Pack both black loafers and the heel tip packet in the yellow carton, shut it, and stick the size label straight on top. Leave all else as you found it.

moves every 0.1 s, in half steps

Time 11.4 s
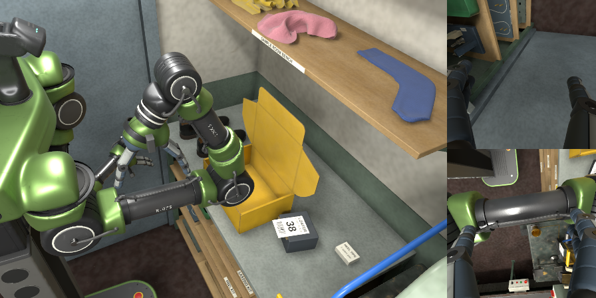C542 R466638384500600500592500539126t500425646i512574647m488574647e509664403 L408786532518588545411533470126t500575645i512426647m488426647e366743442

R497442497e500444500 L499442498e500444502
R497442497e500444500 L499442498e500444502
R496444499e500446500 L499444498e500444502
R498446500e500448500 L498444500e500444502
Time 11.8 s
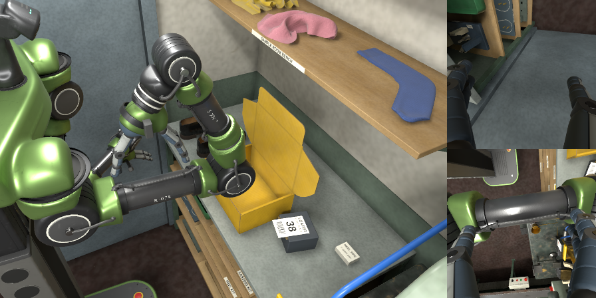C542 R466629384500600500592500539126t500425646i512574647m488574647e509655403 L408777532517588545411533469126t500575645i512426647m488426647e366734442

R498444500e500446500 L498444500e501444502
R498442500e500444500 L498442500e501444502
R499442498e500444500 L498442500e501444502
R497442497e500444500 L498442500e500444502
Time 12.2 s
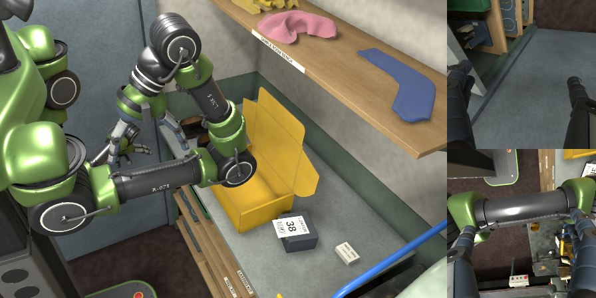C542 R466620384500600500592500539126t500425646i512574647m488574647e509646403 L408768532517588544411533469126t500575645i512426647m488426647e366725442

R497446497e500448500 L498446500e500444502
R497454497e498456500 L500454500e500444500
R498462500e498466500 L498462500e500450500
R498472500 L499472498e500462500
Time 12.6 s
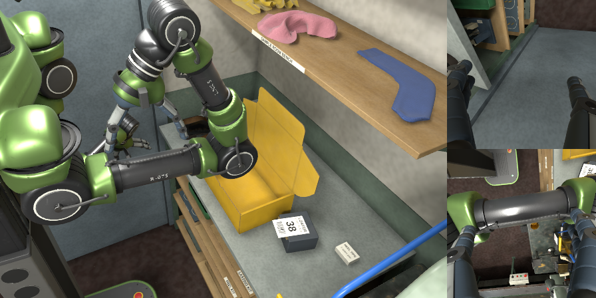C542 R466613384500600500592500539126t500425646i512574647m488574647e509638403 L408761532518588545411533469126t500575645i512426647m488426647e366716442

R498480500 L499480498e500478500
hold
hold
hold
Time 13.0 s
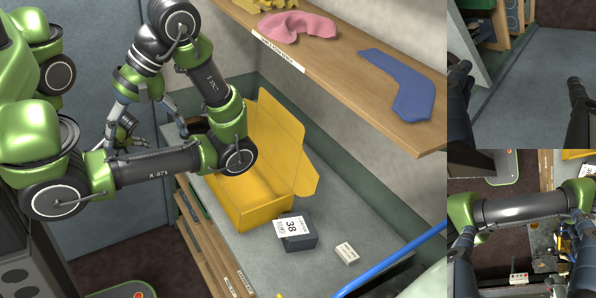C542 R466611384500600500592500539126t500425646i512574647m488574647e508636403 L408759532518588544411533469126t500575645i512426647m488426647e366713442

L498498500
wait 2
B502500501
B510502504
B523505508
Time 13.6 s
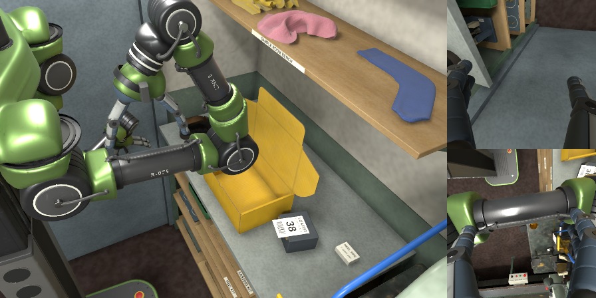C542 R468611385500600500592500539126t500425646i512574647m488574647e510636404 L409759533517588545411534469126t500575645i512426647m488426647e367713442

B536507512
B544509515
B546510516
B544509515
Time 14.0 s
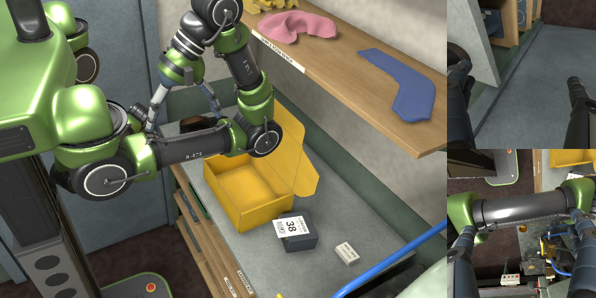C542 R487611401499600500590501543126t500425646i512574647m488574647e524636419 L420759546515588545412533465126t500575645i512426647m488426647e380713452

B537507512
B525505509
B511503504
hold
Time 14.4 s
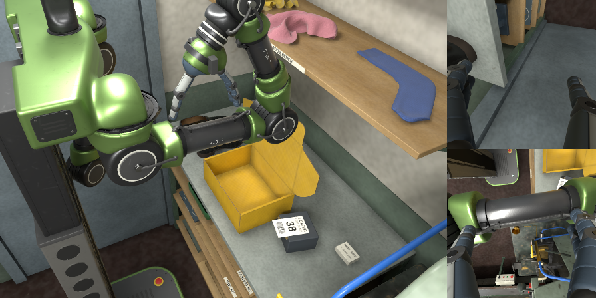C542 R494611409500600500589500545126t500425646i512574647m488574647e534635430 L425759552514588545413533463126t500575645i512426647m488426647e388713458

hold
hold
hold
hold
